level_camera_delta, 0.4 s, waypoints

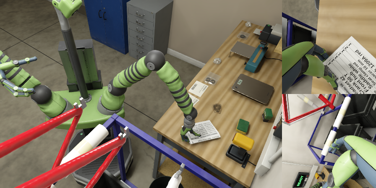R -418 587 622, 97 17 15, 8 36 -93, 118, tips 15 -28 141, 23 110 144, 6 110 144. L 352 1234 729, 66 75 -6, 75 -65 10, 45, tips 15 -11 147, 23 -71 143, 6 -71 143. Camera 1270, 0 75 66, 100 -1 0

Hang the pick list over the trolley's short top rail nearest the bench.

R500500500 L495502499503500495486t500492500i500507500m500509500
